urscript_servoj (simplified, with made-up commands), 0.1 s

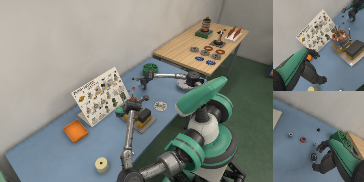R joints 110 37 -92 73 -123 76 -110, 731 -248 39, 0 -1 -100, 86 -50 0, 48, tips 15 16 124, 24 78 125, 6 79 125, -10 40 66, -21 39 60. L joints 128 73 -67 121 94 -94 40, 467 242 260, -1 -1 -100, -99 17 1, 75, tips 15 -2 124, 23 -92 125, 6 -91 125, -10 -41 66, -21 -39 59. Torso joints 110. Base. Camera -33 683 1056, 51 -55 -66, -75 -66 -3
right: servoj([1.9263, 0.6484, -1.6073, 1.2692, -2.1431, 1.3207, -1.9169])
right: rq_move(128)
right: set_thumb([0.015, 0.016, 0.124])
right: set_index([0.024, 0.078, 0.125])
right: set_middle([0.006, 0.079, 0.125])
right: set_ring([-0.010, 0.040, 0.066])
right: set_little([-0.021, 0.039, 0.060])
left: servoj([2.2283, 1.2792, -1.1701, 2.1197, 1.6337, -1.6370, 0.6973])
left: rq_move(57)
left: set_thumb([0.015, -0.002, 0.124])
left: set_index([0.023, -0.092, 0.125])
left: set_middle([0.006, -0.091, 0.125])
left: set_ring([-0.010, -0.041, 0.066])
left: set_little([-0.021, -0.039, 0.059])
set_torso([0.110])
set_base([0.000, 0.000, 0.0000])

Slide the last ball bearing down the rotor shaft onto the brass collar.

right: servoj([1.9203, 0.6387, -1.6092, 1.2550, -2.1455, 1.3128, -1.9175])
right: set_thumb([0.015, 0.015, 0.124])
left: rq_move(56)
left: set_thumb([0.015, -0.001, 0.124])
left: set_middle([0.007, -0.092, 0.125])
set_base([0.000, 0.000, -0.0001])
